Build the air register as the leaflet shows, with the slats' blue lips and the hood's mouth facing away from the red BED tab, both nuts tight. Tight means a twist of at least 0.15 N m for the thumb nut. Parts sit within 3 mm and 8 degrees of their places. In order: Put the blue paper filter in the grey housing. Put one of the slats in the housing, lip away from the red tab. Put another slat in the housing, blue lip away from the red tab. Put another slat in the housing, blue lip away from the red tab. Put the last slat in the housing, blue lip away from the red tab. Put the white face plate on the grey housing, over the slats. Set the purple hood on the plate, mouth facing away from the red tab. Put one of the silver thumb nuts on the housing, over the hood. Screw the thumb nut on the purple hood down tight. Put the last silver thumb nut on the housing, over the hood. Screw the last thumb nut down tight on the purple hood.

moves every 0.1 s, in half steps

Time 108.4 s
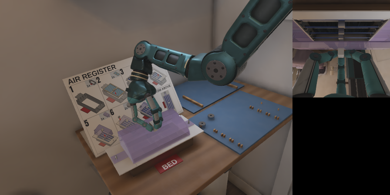C529 R496596384531576443594468508012t500482651i514508651m493504651e544546375

Rt500496500i503502500m497502500
Rt500498500m497502500
R500498500i501501501m492505501
R498488506t500501501m491505501
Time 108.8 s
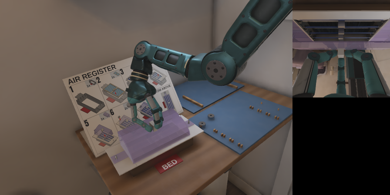C529 R496596384531576443594468508020t500479651i517510651m488507652e544546375

R493474514502500500500t500498501i503502501m490506501
R493460522504500502500t500495501i505503501m491505501
R503454530506504502500i505503501
R530462549516518505500t500496500
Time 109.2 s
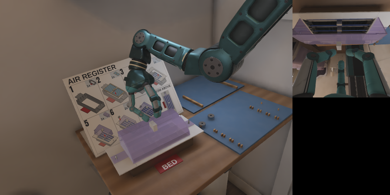C529 R496587390528579446595469504034t500475652i521512652m478513653e544545377

R559476567526532507500
R583498570530544507500
R593514566530550505500
R599526561532552502500
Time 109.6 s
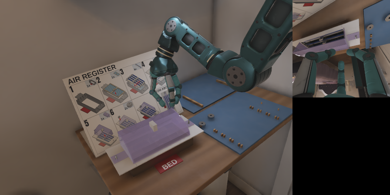C529 R511587404509590457593477471036t500474652i522513653m477513653e558551372

R599532557532554500500
R602536551532554498500
R604538545532552496500
R604542541532548494500
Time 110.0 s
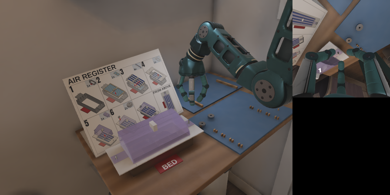C529 R536596417496598481569489429036t500474652i522513653m477513653e571556358

R600546535532544492500
R587550528527536489500
R565554519520524491500
R534550510512512495500
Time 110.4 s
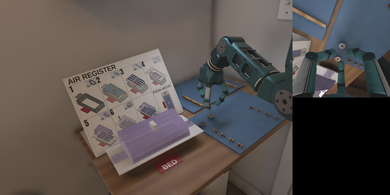C529 R551605423498600498551499414036t500474652i522513653m477513653e577557345

R510540502
R500522502
R500508500
hold
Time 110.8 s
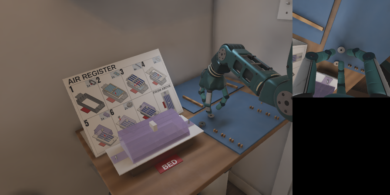C529 R553610423500600500550500413036t500474652i522513653m477513653e577557344

hold
hold
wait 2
R498514502
R496528502500502498500
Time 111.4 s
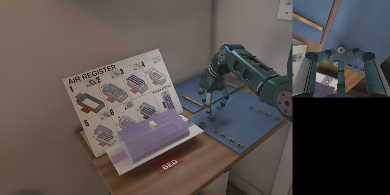C529 R553611423500600500550501413036t500474652i522513653m477513653e577557344

R498536500
R500534500
R500528500
R500520500t500502500i497498500m503498500
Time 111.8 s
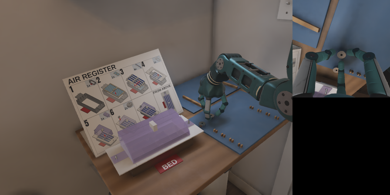C529 R553618423501600500549500413036t500474652i522513653m477513653e577557344

R500512500t500504500i495497500m505497500
R500508500t500504500
Rt500504501i495497500m505497500
Rt500504501i495497500m505497500
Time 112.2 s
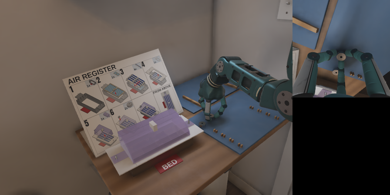C529 R552620423500600500549500413027t500478652i518510653m481511653e577557344

Rt500505500i495497500m505497500
Rt500506499i497498499m506496499
Rt500501499i500500499m507496499
Rt500504498i494497497m506496497
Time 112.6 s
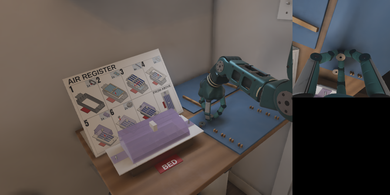C529 R552620423500600500549500413022t500481653i516509653m482510654e577557344

Rt500509496i488493494m512493493
Rt500514494i482490491m517490490
R500498502t500515493i482490490m518490490
R500482500
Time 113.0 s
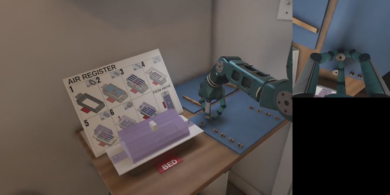C529 R552620423500600500549500413019t500481653i514508652m484509653e577557344

R498464496500496500500
R477442483500488500500
R451424468498476500500
R428422449498464500500
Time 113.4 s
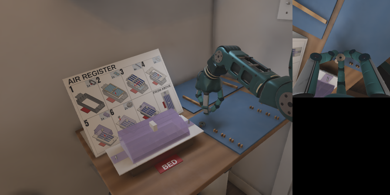C529 R547608420500600500557500418019t500482652i514508652m484509653e578557343

R413430436498458500500
R413452432500458500500
R423476438500462500500
R452506460498474502500
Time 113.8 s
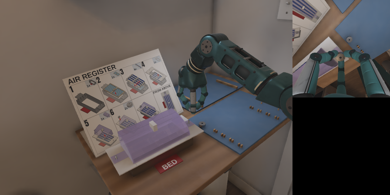C529 R530597406501600501579500439019t500482652i514508652m484509653e579557343

R481526485
R496524498
hold
hold
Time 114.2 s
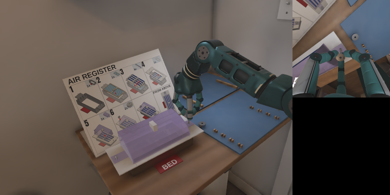C529 R527601404500600500582500443019t500482652i514508652m484509653e580557342

hold
hold
R502514504
R504526508502498502500
R502520506
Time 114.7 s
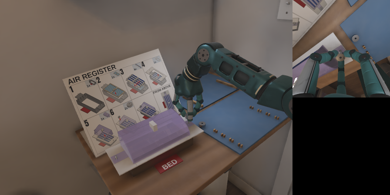C529 R527604405500600500582500443019t500482652i514508652m484509653e580557342

R500508500
R500506496
R500508494
R500508496
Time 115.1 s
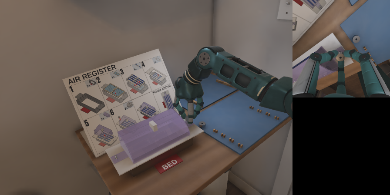C529 R527606404499600501582501443019t500482652i514508652m484509653e580557341

R500508500
R500508502
R500508502
hold
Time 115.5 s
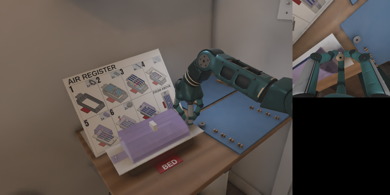C529 R527608405499600501582501443019t500482652i514508652m484509653e580557341

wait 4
Rt500507497i491494496m509495496
Rt500501500i499500500m501500500
Rt500499500i501500500m499500500
Rt500498500i501501500m499501500
Rt500498499i502501499m499501499
Rt500498499i502501499m498501499
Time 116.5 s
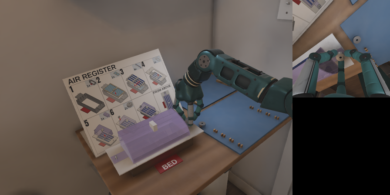C529 R527608405499600501582501443024t500479653i516509653m482510653e580557341

Rt500497500i503502500m497502500
Rt500498500i502501500
R500494500498500502500i503502500m499501500
R498484498496500504500i502501500
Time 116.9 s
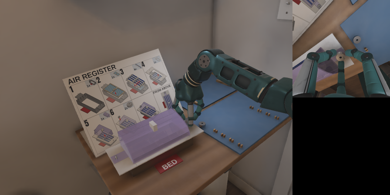C529 R527607405499600500582501443030t500477652i519511652m479512653e580557341

R498480498496500504500
R498480500496500504500
R498486500498500504500t500505500i496498500m505497500
hold
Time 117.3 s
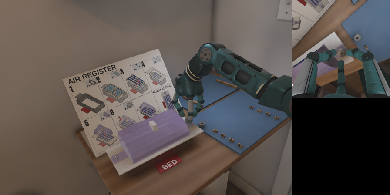C529 R527603404496600498582502443029t500477652i520511652m480511653e580557341

Ri496498500
Rt500505500i496497500m505497500
Ri496498500m505497500
Rt500505500i496497500m505497500
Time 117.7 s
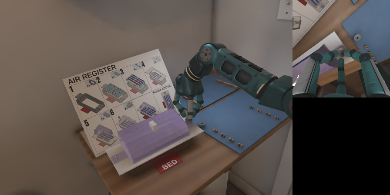C529 R527603404496600498582502443016t500484652i514508653m486508653e580557341

Rt500505500i495497500m505497500
Rt500505500m505497500
Rt500505500i495497500m505497500
Rt500505500i495497500m505497499
